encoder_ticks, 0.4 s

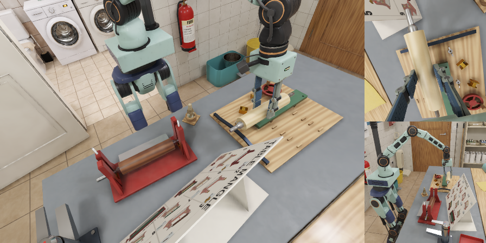R joints -25 45 -8 82 4 47 108, 613 200 979, 14 1 -99, -99 1 -14, 43. Torso joints 427. Base. Camera 848 -196 1407, -60 27 -75, 52 85 -11
1765,2556,1962,2976,2094,2578,3274,43,427,0,0,2048

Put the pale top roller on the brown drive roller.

1863,2462,1967,3058,2096,2612,3180,33,427,0,0,2048
